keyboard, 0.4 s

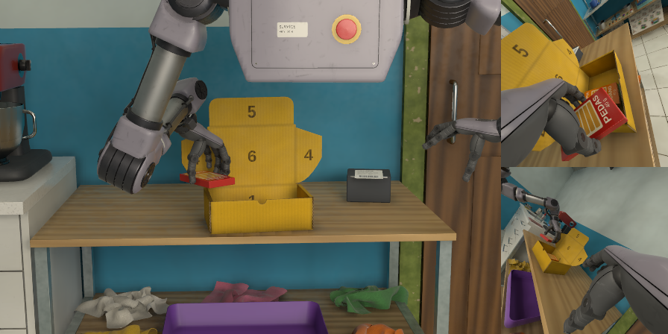R 437 303 1690, -45 82 35, -64 -57 51, 96, tips 15 -10 123, 26 103 125, 5 104 125, -16 104 122, -39 99 105. L -106 361 1814, -5 100 5, -80 -1 -60, 70, tips 15 -5 124, 24 -91 125, 5 -91 125, -15 -91 122, -36 -86 109. Base. Camera 1309, 0 18 98, 100 1 0

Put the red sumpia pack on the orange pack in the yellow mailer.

L> d59 f18 w17 e23 x15
